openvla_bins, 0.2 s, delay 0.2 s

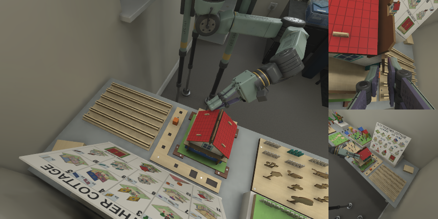R 175 -10 558, -80 53 26, -59 -65 -47, 13. Base. Camera 621, -1 -55 -83

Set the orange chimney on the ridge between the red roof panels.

125 125 131 133 152 119 28 128 128 128
